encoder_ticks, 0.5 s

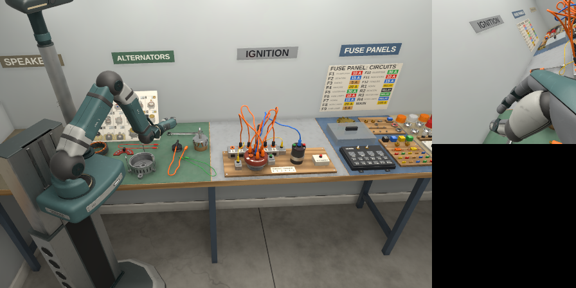R joints -84 47 117 -62 80, 92 641 1069, -51 82 -25, 85 53 3, 5, tips 15 33 124, 17 62 126, 6 44 71. Torso joints 745. Base. Camera 879 -550 1895, -32 75 -58, 93 38 -2
1092,2578,3375,1337,2956,5,15,33,124,17,62,126,6,44,71,745,0,0,2048

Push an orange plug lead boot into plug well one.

1121,2620,3323,1579,2819,20,15,22,124,15,71,125,6,43,74,745,0,0,2048
